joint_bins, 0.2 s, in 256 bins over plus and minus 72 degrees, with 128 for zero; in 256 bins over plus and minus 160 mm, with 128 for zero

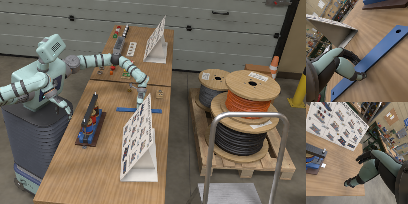R joints 143 94 -93 117 -114 95 -155, 503 -260 1082, 0 0 -100, 100 0 0, 66, tips 12 0 105, 18 79 106, 3 79 105. L joints 83 74 -67 80 136 -66 -28, 626 285 832, 0 0 -100, -49 87 0, 35, tips 13 -15 105, 20 -64 106, 5 -62 105. Torso joints 125. Base. Camera 1469 -1170 2085, -37 73 -58, 87 49 6

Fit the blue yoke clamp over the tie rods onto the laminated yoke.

128 128 128 128 128 128 128 208 128 128 128 128 128 128 128 128 128 128 128 128 128 128 128 128 56 129 123 126 128 127 127 128 128 127 128 128 128 128
